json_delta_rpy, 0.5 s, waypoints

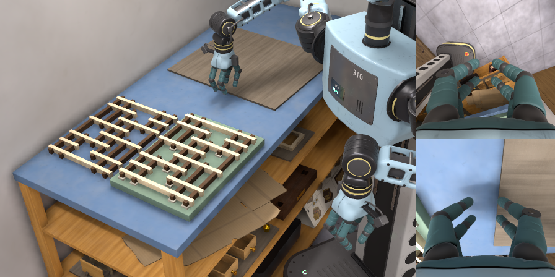R 241 -489 853, 1 0 -100, -89 -46 -1, 40, tips 18 -28 131, 19 28 131, -19 28 132, -19 -27 131. L 342 330 945, 1 -1 -100, 100 6 1, 20, tips 19 18 131, 19 -18 131, -19 -18 131, -19 18 131. Base. Camera 956 1053 1911, -31 -74 -60, -90 42 -6

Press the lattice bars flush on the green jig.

{"right": {"position": {"x": 13.6, "y": 14.3, "z": 101.3}, "rotation": {"roll": 0.1, "pitch": 0.2, "yaw": 0.0}, "grip": 0.53, "thumb": {"thumb_x": 0.0, "thumb_y": -9.8, "thumb_z": -0.3}, "index": {"index_x": 0.0, "index_y": 10.2, "index_z": -0.4}, "middle": {"middle_x": 0.0, "middle_y": 9.3, "middle_z": -0.9}, "ring": {"ring_x": 0.0, "ring_y": -10.2, "ring_z": -0.3}}, "left": {"position": {"x": 0.1, "y": -0.2, "z": 0.0}, "thumb": {"thumb_x": 0.0, "thumb_y": -0.8, "thumb_z": -0.1}, "index": {"index_x": 0.0, "index_y": 0.1, "index_z": -0.1}, "middle": {"middle_x": 0.0, "middle_y": 0.5, "middle_z": -0.1}, "ring": {"ring_x": 0.0, "ring_y": -0.2, "ring_z": -0.1}}}
